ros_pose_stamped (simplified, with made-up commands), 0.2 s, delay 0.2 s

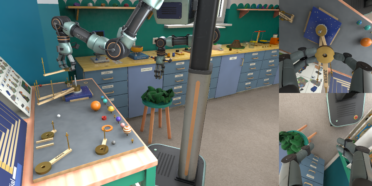R 175 -255 46, 0 -3 -100, 13 99 -3, 60, tips 0 -39 146, 12 38 146, -12 38 146. L 545 258 181, 0 0 -100, -94 34 0, 39, tips 0 28 130, 12 -28 131, -12 -28 130. Base. Camera -165 1058 477, 33 -86 -39, -93 -36 1
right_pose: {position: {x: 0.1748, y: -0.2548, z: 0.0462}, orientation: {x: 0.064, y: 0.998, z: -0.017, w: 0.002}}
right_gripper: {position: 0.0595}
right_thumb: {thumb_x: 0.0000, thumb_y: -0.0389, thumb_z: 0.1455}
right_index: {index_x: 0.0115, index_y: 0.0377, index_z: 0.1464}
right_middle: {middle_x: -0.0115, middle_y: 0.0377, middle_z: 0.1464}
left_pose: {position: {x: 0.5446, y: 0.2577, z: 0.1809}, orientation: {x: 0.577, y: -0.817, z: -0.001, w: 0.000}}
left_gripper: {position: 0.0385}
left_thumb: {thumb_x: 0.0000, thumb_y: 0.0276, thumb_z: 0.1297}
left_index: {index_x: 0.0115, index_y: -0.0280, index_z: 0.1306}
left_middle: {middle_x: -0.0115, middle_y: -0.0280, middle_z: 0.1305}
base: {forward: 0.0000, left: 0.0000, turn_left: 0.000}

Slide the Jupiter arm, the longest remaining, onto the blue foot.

right_pose: {position: {x: 0.1748, y: -0.2546, z: 0.0462}, orientation: {x: 0.064, y: 0.998, z: -0.017, w: 0.003}}
right_gripper: {position: 0.0598}
right_thumb: {thumb_x: 0.0000, thumb_y: -0.0387, thumb_z: 0.1456}
right_index: {index_x: 0.0115, index_y: 0.0383, index_z: 0.1465}
right_middle: {middle_x: -0.0115, middle_y: 0.0383, middle_z: 0.1465}
left_pose: {position: {x: 0.5464, y: 0.2199, z: 0.1709}, orientation: {x: 0.503, y: -0.864, z: 0.001, w: 0.000}}
left_gripper: {position: 0.0239}
left_thumb: {thumb_x: 0.0000, thumb_y: 0.0104, thumb_z: 0.1214}
left_index: {index_x: 0.0115, index_y: -0.0145, index_z: 0.1258}
left_middle: {middle_x: -0.0115, middle_y: -0.0156, middle_z: 0.1258}
base: {forward: 0.0001, left: -0.0001, turn_left: 0.000}
